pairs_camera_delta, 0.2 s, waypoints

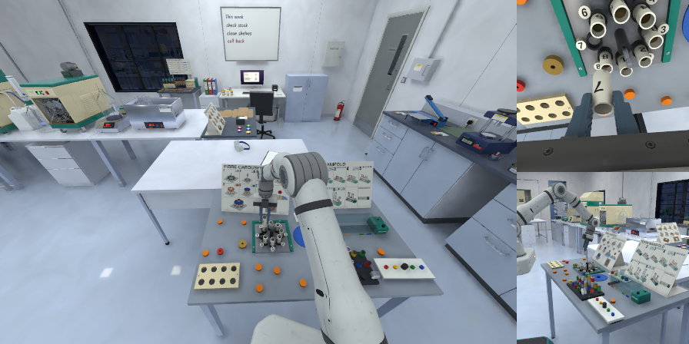R 31 224 840, -2 96 28, 100 4 -6, 23. Base. Camera 857, 0 -80 -60

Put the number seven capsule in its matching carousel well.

position x=-7 y=+40 z=+29 rotation rx=+0.3 ry=+0.0 rz=+0.1 grip=-6 | base forward=+0 left=+0 turn_left=+0.0
